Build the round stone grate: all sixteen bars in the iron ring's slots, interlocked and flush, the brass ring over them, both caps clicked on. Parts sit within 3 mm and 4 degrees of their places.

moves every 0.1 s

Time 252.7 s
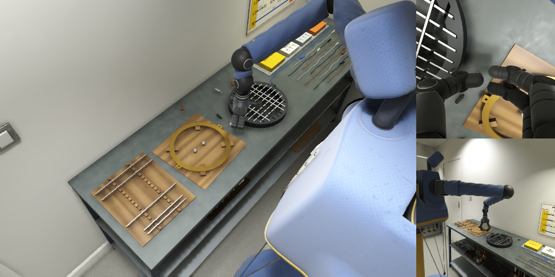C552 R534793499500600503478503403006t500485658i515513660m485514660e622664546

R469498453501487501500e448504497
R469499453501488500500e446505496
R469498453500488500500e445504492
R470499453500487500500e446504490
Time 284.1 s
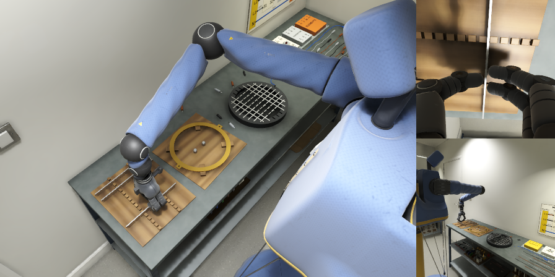C552 R442798401499600500574501432006t500485659i515513660m485513660e503665478

hold
R501499499
R502499499
hold
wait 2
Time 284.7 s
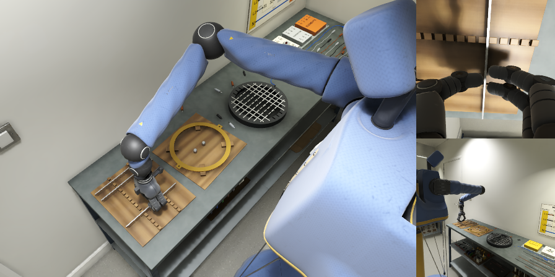C552 R443798401499600500573501432006t500485659i515513660m485513660e503665479

R500505499
R500511499500499500500
R500513499
R500510499
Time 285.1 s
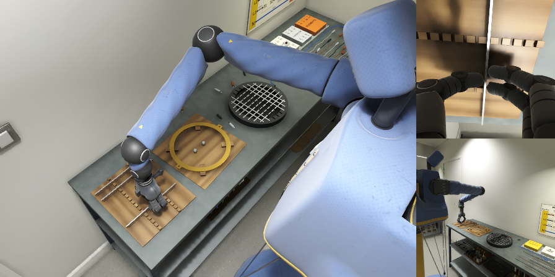C552 R442802401500600500574501433006t500485659i515513660m485513660e503668478

R501507499
R501505499
R500503499
hold
